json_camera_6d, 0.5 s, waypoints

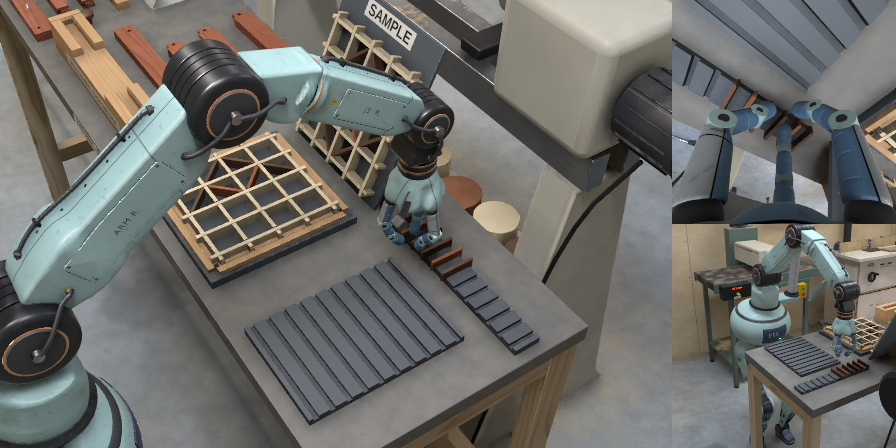R 125 20 1420, 1 71 71, -64 -54 54, 22, tips 0 -19 147, 16 9 147, -16 10 147. Base. Camera 1092, -1 -70 -71
{"arm": {"position": [0.125, 0.020, 1.420], "rotation": [-0.766, 0.460, -0.450, -0.643, -0.539, 0.544], "gripper": 0.022, "thumb": [0.000, -0.019, 0.147], "index": [0.016, 0.009, 0.147], "middle": [-0.016, 0.010, 0.147]}, "base": [0.000, 0.000, 0.000]}

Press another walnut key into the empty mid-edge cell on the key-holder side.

{"arm": {"position": [0.197, 0.047, 1.413], "rotation": [-0.841, 0.389, -0.377, -0.542, -0.592, 0.597], "gripper": 0.021, "thumb": [0.000, -0.019, 0.146], "index": [0.016, 0.010, 0.147], "middle": [-0.016, 0.010, 0.146]}, "base": [0.000, 0.000, 0.000]}
